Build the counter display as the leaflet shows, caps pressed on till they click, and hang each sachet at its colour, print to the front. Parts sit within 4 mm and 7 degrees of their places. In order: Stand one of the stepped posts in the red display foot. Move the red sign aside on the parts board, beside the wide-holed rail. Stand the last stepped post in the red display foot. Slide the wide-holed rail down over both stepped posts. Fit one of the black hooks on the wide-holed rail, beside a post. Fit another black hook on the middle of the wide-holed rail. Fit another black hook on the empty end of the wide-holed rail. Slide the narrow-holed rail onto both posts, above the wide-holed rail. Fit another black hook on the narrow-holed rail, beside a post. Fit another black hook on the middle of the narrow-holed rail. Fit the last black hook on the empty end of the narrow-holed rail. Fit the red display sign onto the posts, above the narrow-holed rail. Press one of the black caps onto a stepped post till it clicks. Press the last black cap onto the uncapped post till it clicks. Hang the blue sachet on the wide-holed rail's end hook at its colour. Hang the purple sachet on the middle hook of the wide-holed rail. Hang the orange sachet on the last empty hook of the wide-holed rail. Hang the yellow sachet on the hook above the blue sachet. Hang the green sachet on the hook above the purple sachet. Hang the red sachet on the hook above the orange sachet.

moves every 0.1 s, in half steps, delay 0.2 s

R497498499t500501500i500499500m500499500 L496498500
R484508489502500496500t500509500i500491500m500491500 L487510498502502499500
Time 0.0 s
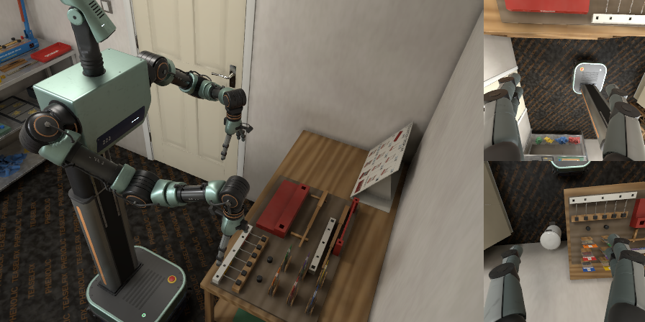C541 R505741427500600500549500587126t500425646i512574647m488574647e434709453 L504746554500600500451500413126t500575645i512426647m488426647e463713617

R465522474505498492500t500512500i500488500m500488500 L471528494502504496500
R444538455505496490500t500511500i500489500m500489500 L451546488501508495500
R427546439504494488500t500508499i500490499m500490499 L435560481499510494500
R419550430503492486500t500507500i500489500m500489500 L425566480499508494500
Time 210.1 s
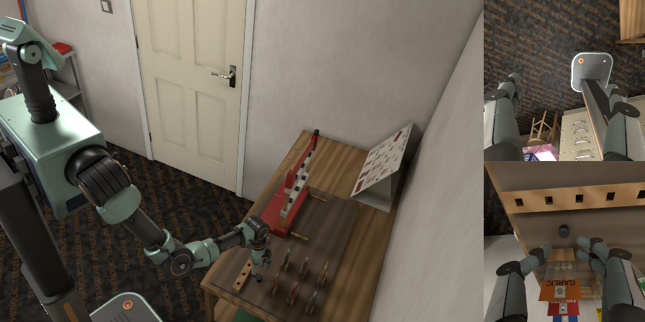C541 R535810447515599492547500588038t500472645i512527646m488527646e461734409 L369784533497600503566504425126t500575645i512426647m488426647e312735479

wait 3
R500498500
hold
hold
R497498499
R497502499
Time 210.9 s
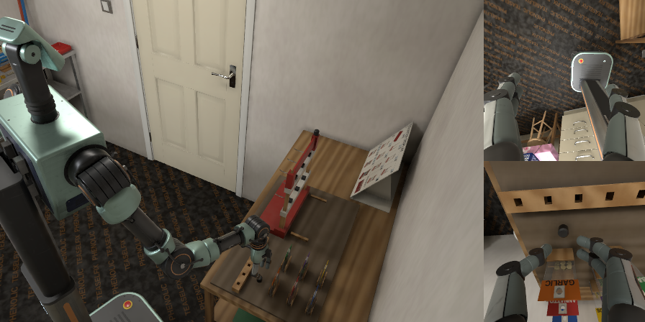C541 R535809448515599492547500588038t500472645i512527646m488527646e462734409 L369784533497600503566504425126t500575645i512426647m488426647e312735479

R495522499
R493542497501498497500
R493550497
R496544498
R499530498500500500500
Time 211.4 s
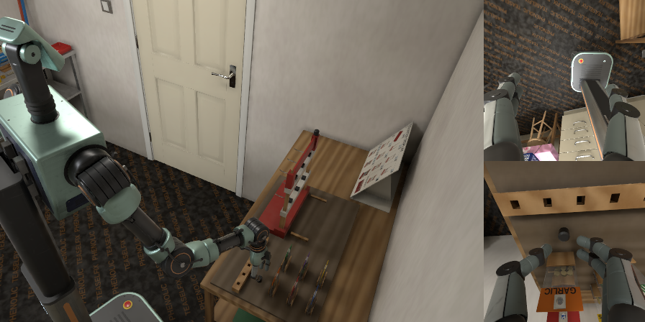C541 R534814447515598492547500588038t500472645i512527646m488527646e461735411 L369784533497600503566504425126t500575645i512426647m488426647e312735479

R498518501
R498508501
hold
hold
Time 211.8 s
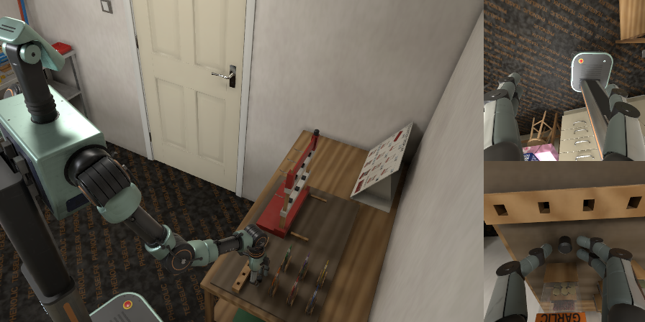C541 R534821447516598492547500589038t500472645i512527646m488527646e462735414 L369784533497600503566504425126t500575645i512426647m488426647e312735479

hold
Rt500504500i500496500m500495500
hold
Rt500504500
Rt500504500i500496500m500495500
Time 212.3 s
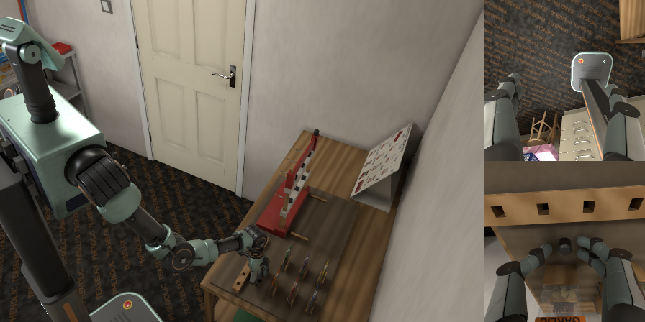C541 R534822447516598492546500589037t500473645i512526646m488526646e462735414 L369784533497600503566504425126t500575645i512426647m488426647e312735479

Rt500504500i500496500m500495500
Rt500504500m500495500
Rt500504500i500496500m500495500
Rt500504500i500496500m500495500
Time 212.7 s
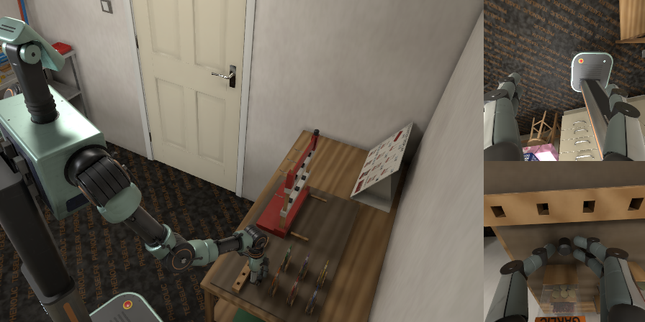C541 R534822447516598492546500589026t500478645i512521646m488520647e462735414 L369784533497600503566504425126t500575645i512426647m488426647e312735479

Rt500504500m500495500
Rt500504500i500496500m500495500
Rt500502500i500496500m500495500
Rt500500501i500501500m500499500
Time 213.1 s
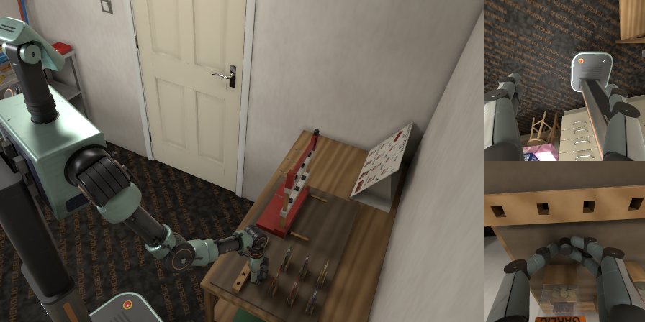C541 R534822447516598492546500589017t500482645i512517646m488515647e462735414 L369784533497600503566504425126t500575645i512426647m488426647e312735479

Rt500505498i500498499m500496498
Rt500510496i500494498m500493497
Rt500514494i500491497m500490496
Rt500512495i500491497
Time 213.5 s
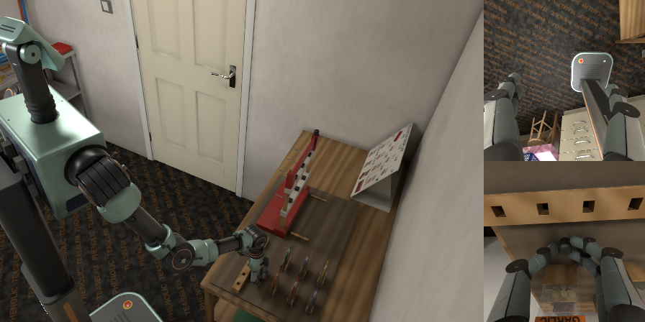C541 R534822447516598492546500589014t500483646i512516646m488513647e462734414 L369784533497600503566504425126t500575645i512426647m488426647e312735479

R497486499i500491497m500490496
R497462499
R501436502500498500500
R502414508500494500500
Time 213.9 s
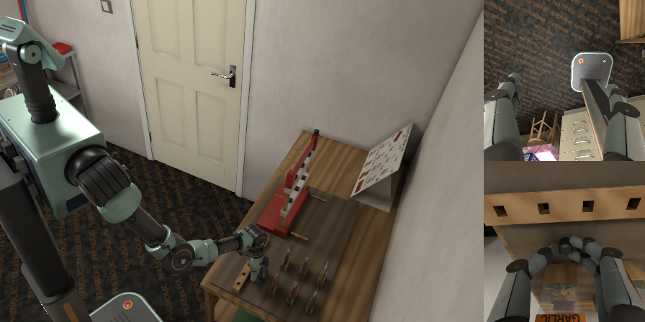C541 R534820447516598492546500589012t500485645i512516646m488513646e461735414 L369784533497600503566504425126t500575645i512426647m488426647e312735479

R508402516500490500500
R512394528500484500500
R520394537500478500500
R525394541498474501500
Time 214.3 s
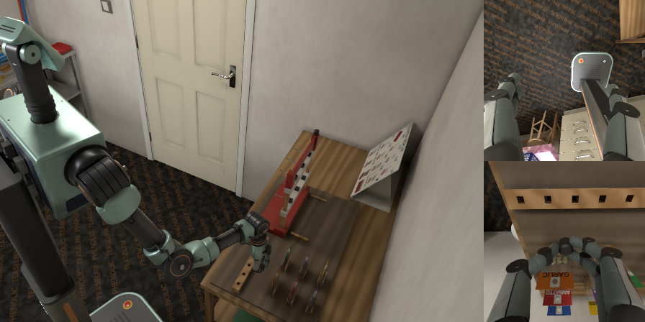C541 R535803450516598493542500591012t500485645i512516646m488512646e461734408 L369784533497600503566504425126t500575645i512426647m488426647e312735479

R530394541498472501500
R530398541497472499500
R531400542499472498500
R532400544497472499500
